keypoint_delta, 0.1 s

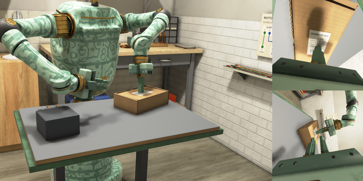R -121 313 1168, 67 20 72, 13 -98 15, 16. L 37 360 1275, 5 97 -24, 73 -20 -66, 0. Base. Camera 453, 1 27 96, 100 -4 0

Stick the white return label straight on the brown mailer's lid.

R499500499498499501498499501 L500509501504499496497501502 B500500500
